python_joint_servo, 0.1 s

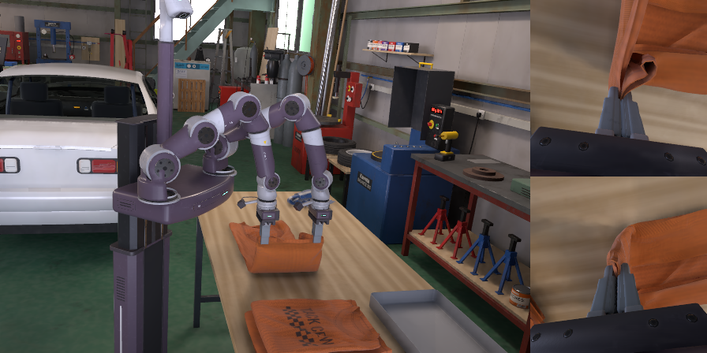R joints -52 53 -5 115 -1 16 15, 299 110 966, 1 0 -100, -61 79 0, 7. L joints 5 56 -8 113 1 19 32, 455 225 967, 0 0 -100, -61 79 -1, 5. Torso joints 842. Base. Camera 934 -1387 1654, -38 88 -27, 91 41 7
right.servo_j([-0.901, 0.931, -0.089, 2.013, -0.016, 0.279, 0.262])
right.gripper.move(0.007)
left.servo_j([0.091, 0.972, -0.136, 1.971, 0.011, 0.328, 0.551])
left.gripper.move(0.005)
torso.move(0.842)
base.move(0.000, 0.000, 0.000)

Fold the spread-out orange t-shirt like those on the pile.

right.servo_j([-0.950, 0.879, -0.108, 2.016, -0.006, 0.351, 0.301])
right.gripper.move(0.004)
left.servo_j([0.133, 0.892, -0.138, 2.031, 0.002, 0.355, 0.519])
left.gripper.move(0.003)
